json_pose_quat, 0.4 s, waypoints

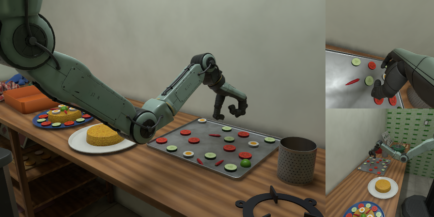R 775 -232 96, 0 0 -100, 73 -69 0, 28, tips 22 24 129, 22 89 130, 8 53 90, -13 48 80. Base. Camera -354 -586 547, 82 47 -33, 49 -87 -4
{"arm": {"position": [0.775, -0.232, 0.096], "rotation": [0.001, -0.918, -0.397, 0.000], "gripper": 0.028, "thumb": [0.022, 0.024, 0.129], "index": [0.022, 0.089, 0.130], "middle": [0.008, 0.053, 0.090], "ring": [-0.013, 0.048, 0.080]}, "base": [0.000, 0.000, 0.000]}

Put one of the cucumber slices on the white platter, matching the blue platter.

{"arm": {"position": [0.774, -0.233, 0.027], "rotation": [-0.005, -0.918, -0.397, -0.002], "gripper": 0.029, "ring": [-0.013, 0.048, 0.079]}}
